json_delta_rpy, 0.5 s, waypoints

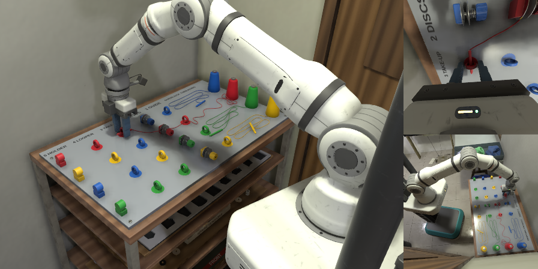R 716 195 16, 1 -1 -100, -96 -27 0, 35. Base. Camera -237 520 649, 70 -46 -55, -53 -85 2

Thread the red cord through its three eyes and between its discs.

{"arm": {"position": {"x": -3.4, "y": 12.4, "z": 0.8}, "rotation": {"roll": 0.4, "pitch": 0.1, "yaw": 0.0}}, "base": {"forward": 0.2, "left": 0.0, "turn_left": 0.0}}
